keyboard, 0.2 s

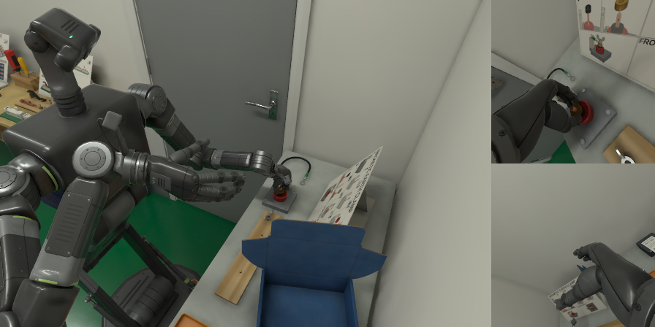R -48 398 467, 77 13 63, 61 14 -78, 96, tips 15 -12 123, 21 106 124, 4 106 125, -13 107 122, -28 104 102. L 137 895 874, -1 100 0, -71 0 -70, 20, tips 15 -30 124, 24 -66 126, 6 -65 125, -10 -41 61, -21 -39 55. Base. Camera 962, 0 66 75, 100 0 0

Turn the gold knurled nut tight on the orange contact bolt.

R> a1 w1 L> w1 e23 x15 thumb 0 -1 0 index 0 1 -1 ring 0 0 -2 little 0 0 -1
